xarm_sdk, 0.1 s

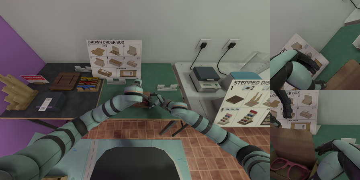R 465 -102 783, 9 74 -67, 99 -12 0, 81, tips 13 -10 103, 18 90 104, 4 90 105. L 506 -24 877, 30 -3 -95, -95 11 -31, 26, tips 12 -20 104, 17 -58 105, 3 -59 105. Base. Head 0 45. Camera 152 -3 1340, 59 0 -81, 0 -100 0
right.set_servo_cartesian([464.5, -102.2, 782.8, -179.8, -48.1, 82.7])
right.set_gripper_position(850)
right.move_thumb(12.7, -10.3, 103.2)
right.move_index(18.1, 89.5, 104.1)
right.move_middle(3.5, 89.6, 105.2)
left.set_servo_cartesian([506.4, -23.5, 877.1, -162.2, 0.2, -96.6])
left.set_gripper_position(269)
left.move_thumb(12.4, -20.4, 104.5)
left.move_index(17.5, -58.2, 105.2)
left.move_middle(3.5, -58.8, 105.5)
base.move(0.0, 0.0, 0.0)
head.move(0.1, 45.0)

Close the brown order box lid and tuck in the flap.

right.set_servo_cartesian([465.4, -89.0, 771.4, -179.9, -48.0, 82.7])
right.move_thumb(12.3, -10.8, 103.1)
right.move_index(18.3, 89.7, 103.9)
right.move_middle(3.6, 89.4, 105.1)
left.set_servo_cartesian([530.8, -25.4, 867.8, -160.3, 0.2, -96.7])
left.set_gripper_position(274)
left.move_thumb(12.5, -20.3, 104.5)
left.move_index(17.4, -58.4, 105.2)
left.move_middle(3.5, -59.2, 105.4)
base.move(0.0, 0.1, 0.0)
